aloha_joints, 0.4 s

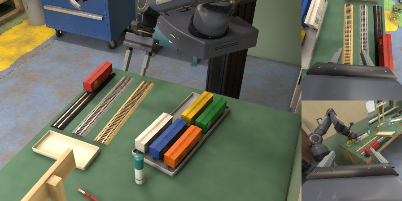R joints 15 46 1 90 54 88 60, 468 -94 218, -18 98 -9, 95 15 -29, 110. L joints 50 46 62 128 71 -74 113, 443 285 99, 43 34 -83, 61 -79 -1, 58. Torso joints 520. Camera 804 1246 767, -32 -72 -62, -91 41 -1
[0.870, 0.810, 1.081, 2.237, 1.231, -1.288, 1.979, 0.52, 0.265, 0.808, 0.015, 1.568, 0.947, 1.536, 1.039, 1.00, 0.520]

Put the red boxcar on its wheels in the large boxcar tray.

[0.528, 0.992, 1.005, 2.012, 1.283, -1.459, 2.072, 0.52, 0.265, 0.809, 0.015, 1.569, 0.947, 1.537, 1.037, 1.00, 0.520]
